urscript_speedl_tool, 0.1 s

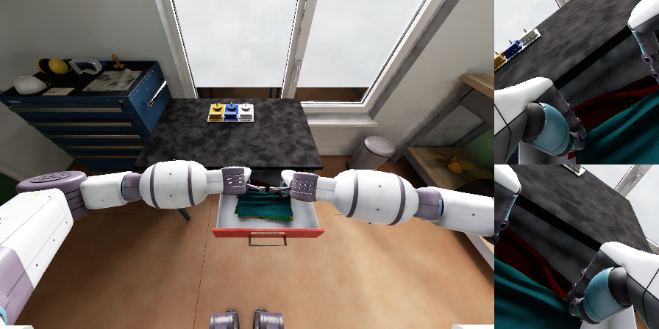R 171 675 368, 0 100 -5, 10 5 99, 0, tips 21 48 154, 31 62 155, 6 61 154. L -14 674 382, -1 100 -6, -11 -6 -99, 0, tips 22 -50 154, 30 -62 155, 6 -63 155. Base. Head 0 52. Camera 1418, 0 79 62, 100 0 0

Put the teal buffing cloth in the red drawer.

speedl(in_tool([0.001, 0.017, 0.014, -0.05, 0.00, 0.00]), a=5) # right
rq_move(255) # right
set_thumb([0.000, 0.000, 0.000]) # right
set_index([0.000, 0.000, 0.000]) # right
set_middle([0.000, 0.000, 0.000]) # right
speedl(in_tool([-0.003, -0.022, 0.019, 0.05, 0.00, 0.00]), a=5) # left
rq_move(255) # left
set_thumb([0.000, 0.000, 0.000]) # left
set_index([0.000, 0.000, 0.000]) # left
set_middle([0.000, 0.000, 0.000]) # left
set_base([0.000, 0.000, 0.00])
set_head([0.00, 0.00])
